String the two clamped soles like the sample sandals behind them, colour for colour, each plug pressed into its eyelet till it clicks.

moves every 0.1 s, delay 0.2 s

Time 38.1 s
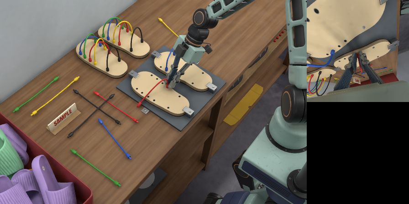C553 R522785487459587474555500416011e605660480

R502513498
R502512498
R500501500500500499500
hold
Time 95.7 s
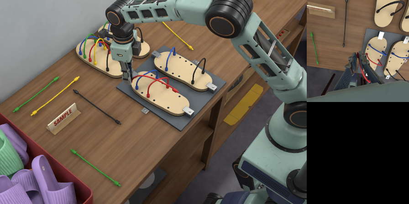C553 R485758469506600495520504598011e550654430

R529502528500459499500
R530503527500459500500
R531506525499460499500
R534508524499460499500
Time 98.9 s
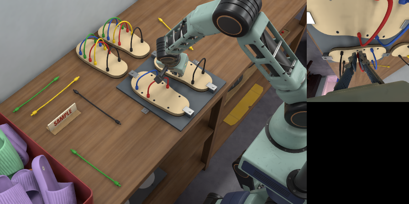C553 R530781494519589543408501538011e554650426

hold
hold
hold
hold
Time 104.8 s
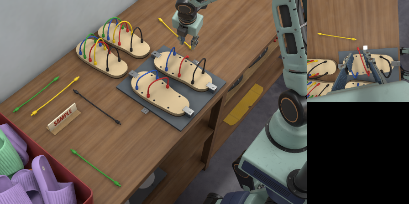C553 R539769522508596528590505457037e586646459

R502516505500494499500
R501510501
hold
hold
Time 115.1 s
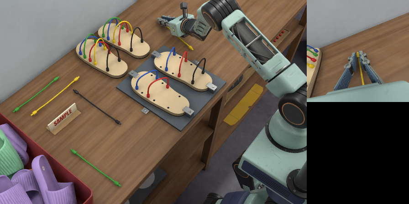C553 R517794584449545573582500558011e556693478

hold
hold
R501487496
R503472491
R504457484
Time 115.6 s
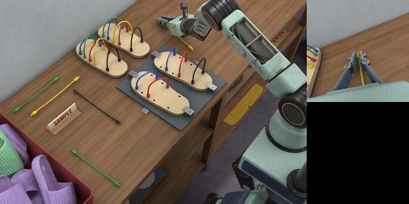C553 R517794584449545573582500558011e556693478

R505450479e509450479
R505445475e513447474
R505443472e515447469
R505444471e518449466
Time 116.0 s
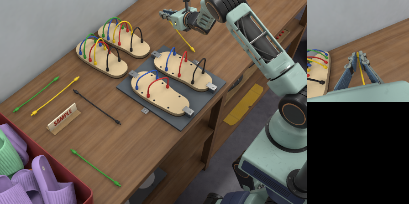C553 R519778577449545573582499558011e558677471

R504444471e521452465
R504445469499500501500e524455462
R503447467499501501500e528457459
R503451464496502499500
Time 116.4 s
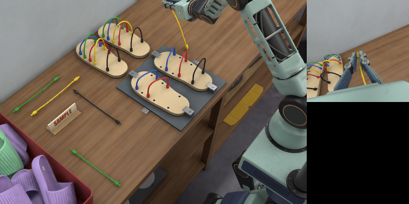C553 R521753565449545573582499558011e565655457

R501456461491504498500
R500466463486505497500
R499476466484506496500
R499482472483508496500
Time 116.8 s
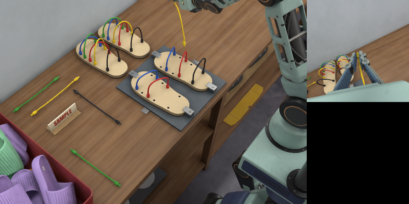C553 R522732549451550571583502555011e579638438

R499486473483509496500
R497489468479511495500
R494494460473513494500
R492500455468515492500
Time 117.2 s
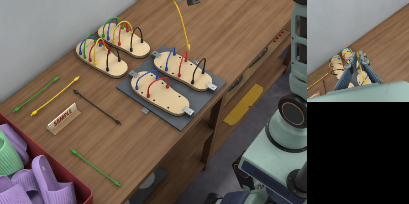C553 R522724536462569562589510544011e595632433

R492506455465516491500e478511521
R491511457465517490500e471517530
R491516459466517489500
R493525458470519491500
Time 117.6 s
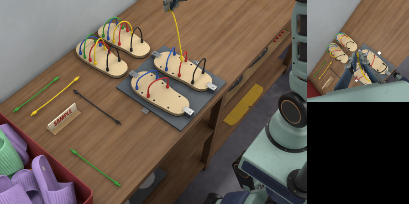C553 R519723517481593531597513519011e592633436

R493534457477521494500
R495544462487522497500
R497554471495521500500
R499560484499517501500
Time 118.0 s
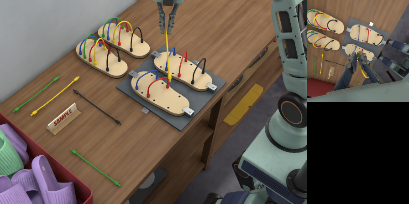C553 R516733499496600492599503488011e582641448

R500561495498512501500
R500556501490506504500
R501549503481502507500
R502540504479501509500
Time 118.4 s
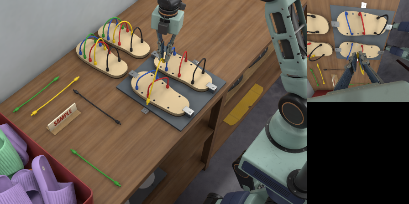C553 R515758491494599487593501463011e577645451

R501532503482500508500
R500523501489500505500
R500516500
R500508500499500501500
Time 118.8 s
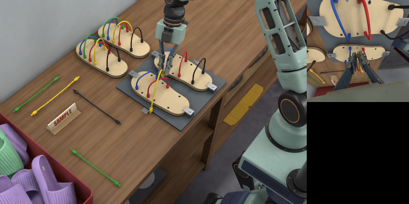C553 R515776493484591461592500461011e577660471

hold
hold
hold
R500500500
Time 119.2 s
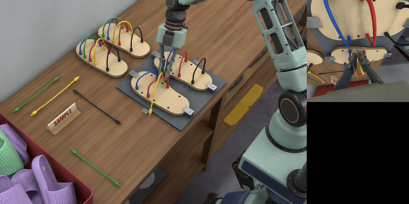C553 R515780493482589457592500461011e578664475

hold
hold
hold
hold
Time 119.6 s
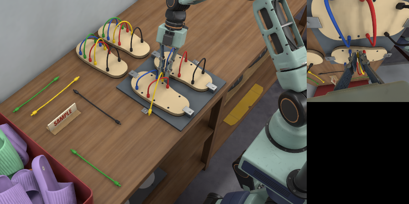C553 R515780493482589457592500461011e578664475

hold
R500502500
R500504500
R500505500
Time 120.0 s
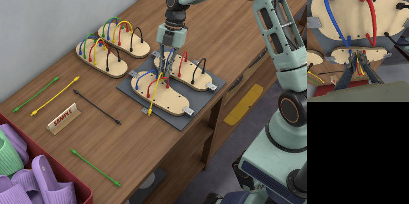C553 R515780493482589457592500461011e578664475

R500505500
R501505500
R501505500
R500505500
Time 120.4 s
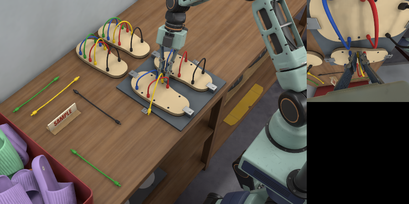C553 R515782493482589457592500461011e577665476

R500506499
R500507499
R501507499501500499500
R501509499
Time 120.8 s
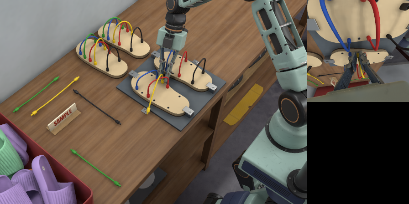C553 R516784493482588457592500461011e577666476

R501510499
R502511499
R502511499
R502513499
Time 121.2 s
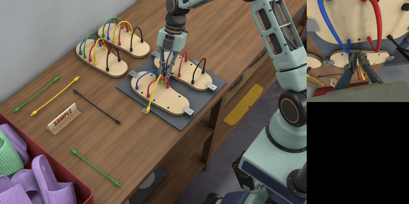C553 R516785493482589458592500461011e577666476

R502514498
R499501500500500499500
R500500500
hold
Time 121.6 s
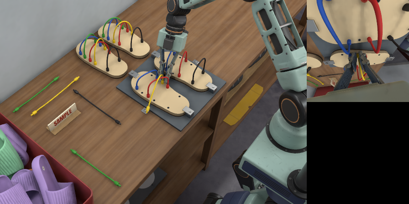C553 R516785493481588457592501461011e577667477

hold
hold
hold
R500501499500500499510
R501500499500500499505
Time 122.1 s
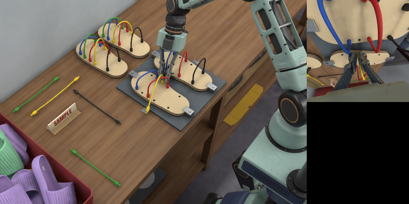C553 R516785493482589458592500461011e577667477

hold
hold
hold
hold
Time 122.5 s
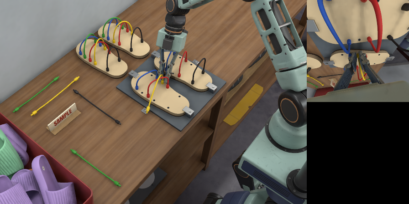C553 R516785493482589458592500461012e577666476

hold
hold
R503488508500501499500
R506473515499505497510
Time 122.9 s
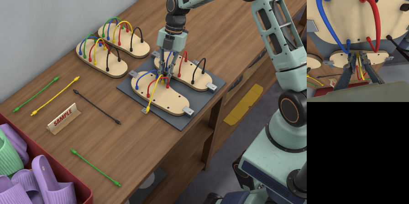C553 R516785493482589458592500461016e577666476

R504463511497519491500
R500463500495533485500
R495470490495540481500
R493479484494543480500
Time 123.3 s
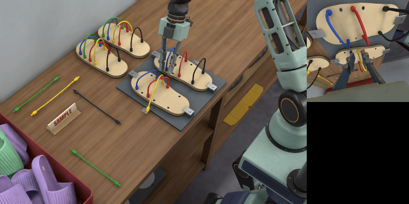C553 R517773497482589458582490444026e578662474

R491485481494544480500
R492486481494544480500
R492487480494545480500
R491488479494545480500
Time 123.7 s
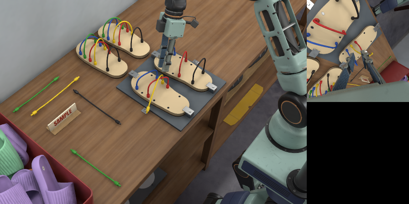C553 R515765490483590461527466410026e575654463

R490489479494545481500
R491490479495545481500
R491492478495545481500
R490494477495545482500
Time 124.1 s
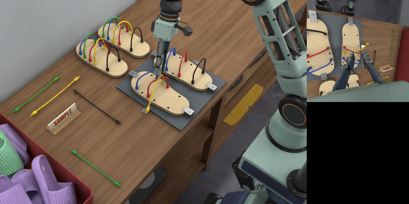C553 R511759481484592463456460420026e571648452

R490498477495545482500
R490501478495545483500
R490509478495546483500e487499479
R491516478496544484500
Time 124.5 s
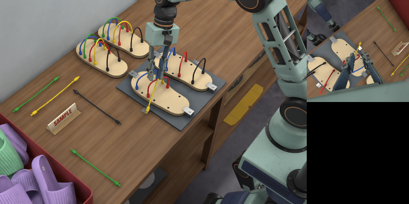C553 R507758471486593466408475470026e568645442

R491524479497537487500
R493528482497528490500
R495526488498515494500
R497520493
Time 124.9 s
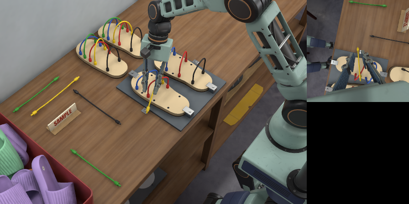C553 R503766461487594468404496529026e562646435

R499510497500501500500
hold
hold
hold
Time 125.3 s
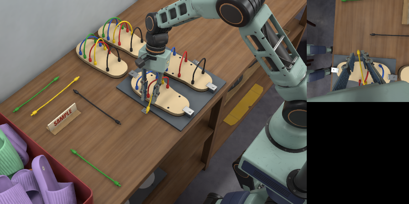C553 R502773459488594468407501538026e557649435

hold
R499512498501501500500
R498524496
R497526494501501500500
R498519495
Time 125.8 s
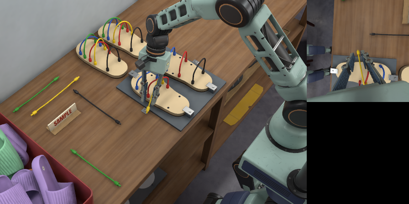C553 R502776458487594469408500538026e557650435

R499510497
hold
R500500500
R500499499500500500475
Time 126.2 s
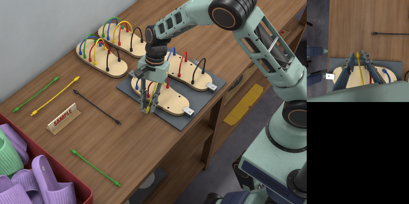C553 R501783457487594469408500539026e553653436

hold
R500500500
hold
hold
